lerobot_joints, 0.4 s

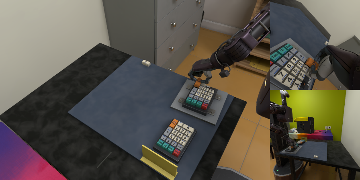R joints 24 76 -84 125 -9 -48 92, 311 -258 71, -1 0 -100, 100 5 -1, 7, tips 14 24 91, 15 50 92, 5 37 57, -8 35 51, -18 34 46. Torso joints 656. Base. Camera 152 353 665, 43 -54 -72, -82 -56 -6
{"j1.pos": 24.1, "j2.pos": 75.7, "j3.pos": -83.7, "j4.pos": 125.3, "j5.pos": -8.6, "j6.pos": -47.8, "j7.pos": 91.6, "grip.pos": 9, "thumb_x.pos": 14.3, "thumb_y.pos": 23.6, "thumb_z.pos": 90.6, "index_x.pos": 15.0, "index_y.pos": 50.1, "index_z.pos": 91.8, "middle_x.pos": 4.9, "middle_y.pos": 36.6, "middle_z.pos": 57.1, "ring_x.pos": -8.2, "ring_y.pos": 34.9, "ring_z.pos": 51.1, "little_x.pos": -18.0, "little_y.pos": 33.9, "little_z.pos": 46.4, "t1.pos": 655.7, "forward.pos": 0.0, "left.pos": 0.0, "turn_left.pos": 0.0}

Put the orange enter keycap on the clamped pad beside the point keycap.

{"j1.pos": 23.0, "j2.pos": 74.0, "j3.pos": -83.4, "j4.pos": 122.9, "j5.pos": -9.9, "j6.pos": -47.9, "j7.pos": 93.4, "grip.pos": 6, "thumb_x.pos": 13.3, "thumb_y.pos": 23.6, "thumb_z.pos": 89.6, "index_x.pos": 15.2, "index_y.pos": 46.9, "index_z.pos": 90.4, "middle_x.pos": 4.9, "middle_y.pos": 36.6, "middle_z.pos": 58.1, "ring_x.pos": -8.2, "ring_y.pos": 35.0, "ring_z.pos": 50.9, "little_x.pos": -17.8, "little_y.pos": 34.0, "little_z.pos": 46.5, "t1.pos": 655.7, "forward.pos": 0.0, "left.pos": 0.0, "turn_left.pos": 0.0}
